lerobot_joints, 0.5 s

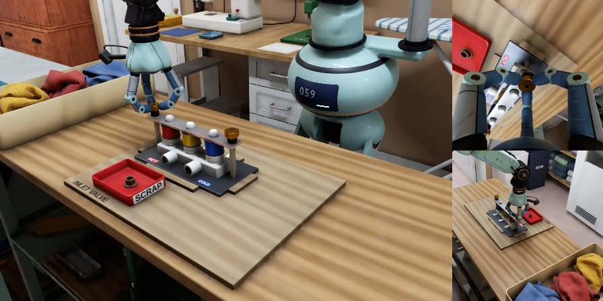R joints 7 41 76 2 55 166, 581 -77 113, 0 0 -100, -100 -10 0, 21, tips 0 -20 131, 15 8 132, -17 8 132. Torso joints 270. Base. Camera 1068 603 436, -64 -62 -46, -68 73 -4
{"j1.pos": 7.4, "j2.pos": 41.1, "j3.pos": 75.6, "j4.pos": 1.5, "j5.pos": 55.3, "j6.pos": 166.1, "grip.pos": 15, "thumb_x.pos": 0.0, "thumb_y.pos": -19.5, "thumb_z.pos": 131.4, "index_x.pos": 15.0, "index_y.pos": 8.1, "index_z.pos": 131.6, "middle_x.pos": -16.7, "middle_y.pos": 8.5, "middle_z.pos": 132.0, "t1.pos": 269.8, "forward.pos": 0.0, "left.pos": 0.0, "turn_left.pos": 0.0}

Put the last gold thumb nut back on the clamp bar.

{"j1.pos": 7.4, "j2.pos": 41.1, "j3.pos": 75.6, "j4.pos": 1.5, "j5.pos": 55.2, "j6.pos": 167.1, "grip.pos": 22, "thumb_x.pos": 0.0, "thumb_y.pos": -24.2, "thumb_z.pos": 131.8, "index_x.pos": 20.3, "index_y.pos": 11.4, "index_z.pos": 131.8, "middle_x.pos": -21.0, "middle_y.pos": 11.0, "middle_z.pos": 132.1, "t1.pos": 269.7, "forward.pos": 0.0, "left.pos": 0.0, "turn_left.pos": 0.0}
